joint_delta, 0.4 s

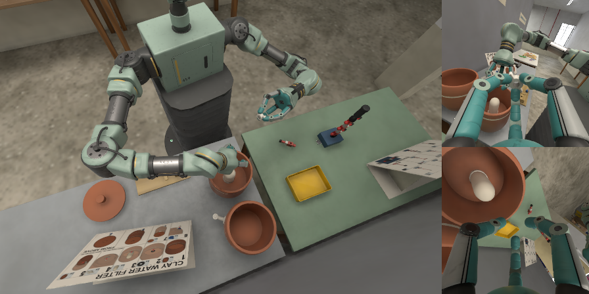R joints 99 33 -95 98 -82 71 117, 491 -23 262, -7 55 -83, -19 81 55, 37, tips 0 -27 146, 23 14 146, -23 13 147. L joints 36 49 -17 123 -74 57 -98, 426 111 391, 16 -99 0, -71 -11 70, 19, tips 0 16 146, 12 -8 147, -19 -11 145. Torso joints 331. Base. Camera 680 -217 1008, -33 21 -92, 48 88 3

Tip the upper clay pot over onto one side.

R581206345343386636750501t500500500i500500500m500500500 L428570620458606595388485t500488495i483509490m515508493
